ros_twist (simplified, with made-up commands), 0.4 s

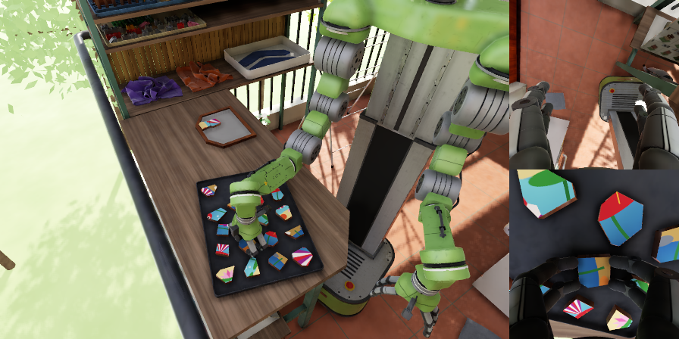R 527 -160 12, 0 0 -100, 16 99 0, 39, tips 18 -28 131, 18 27 132, -18 28 132, -18 -28 131. L 396 291 39, 0 0 -100, 0 -100 0, 126, tips 18 74 147, 18 -74 147, -18 -74 147, -18 74 147. Base. Camera 875 202 872, -51 -48 -72, -68 73 -1

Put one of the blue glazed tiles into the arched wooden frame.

right_twist: {linear: {x: -0.002, y: -0.003, z: 0.031}, angular: {x: 0.00, y: 0.00, z: 0.01}}
right_gripper: {position: 0.024}
right_thumb: {thumb_x: 0.000, thumb_y: 0.002, thumb_z: -0.003}
right_index: {index_x: 0.000, index_y: -0.006, index_z: -0.005}
right_middle: {middle_x: 0.000, middle_y: -0.005, middle_z: -0.004}
right_ring: {ring_x: 0.000, ring_y: 0.014, ring_z: -0.003}
left_twist: {linear: {x: 0.000, y: 0.000, z: 0.000}, angular: {x: 0.00, y: 0.00, z: 0.00}}
left_gripper: {position: 0.126}
left_thumb: {thumb_x: 0.000, thumb_y: 0.000, thumb_z: 0.000}
left_index: {index_x: 0.000, index_y: 0.000, index_z: 0.000}
left_middle: {middle_x: 0.000, middle_y: 0.000, middle_z: 0.000}
left_ring: {ring_x: 0.000, ring_y: 0.000, ring_z: 0.000}
cmd_vel: {linear: {x: 0.000, y: 0.000}, angular: {z: 0.000}}
